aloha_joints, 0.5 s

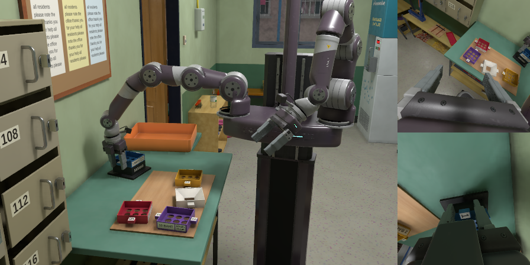R joints 78 78 -4 67 -15 43 -60, 130 -688 861, -18 2 -98, -11 -99 0, 47. L joints -17 -10 40 132 -57 -37 -154, 336 -14 1110, 39 -64 -67, -82 -57 8, 94. Torso joints 807. Base. Camera 1483 212 1515, -89 -34 -30, -36 93 0
[-0.297, -0.176, 0.706, 2.301, -0.988, -0.639, -2.690, 1.00, 1.355, 1.368, -0.073, 1.172, -0.255, 0.750, -1.047, 0.50, 0.807, 0.000, 0.000, 0.000]

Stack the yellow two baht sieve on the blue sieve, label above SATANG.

[-0.296, -0.176, 0.707, 2.301, -0.988, -0.640, -2.691, 1.00, 1.344, 1.307, -0.072, 1.216, -0.246, 0.773, -1.020, 0.50, 0.807, 0.000, 0.000, 0.000]
